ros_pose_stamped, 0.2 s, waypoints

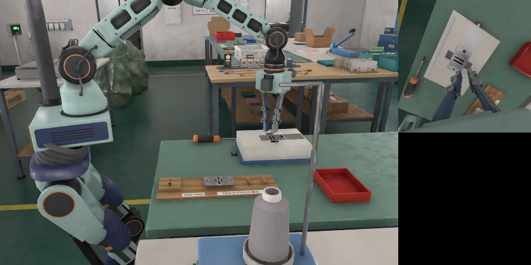R 606 -163 115, 0 0 -100, 50 -87 0, 18. Base. Camera 80 -1041 480, 28 89 -36, 95 -31 -2
pose: {position: {x: 0.6056, y: -0.1629, z: 0.1148}, orientation: {x: -0.966, y: -0.260, z: 0.000, w: 0.001}}
gripper: {position: 0.0179}
base: {forward: 0.0000, left: 0.0000, turn_left: 0.000}

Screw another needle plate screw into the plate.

pose: {position: {x: 0.5700, y: -0.1725, z: 0.1148}, orientation: {x: -0.881, y: -0.474, z: 0.000, w: 0.001}}
base: {forward: 0.0001, left: 0.0000, turn_left: 0.000}
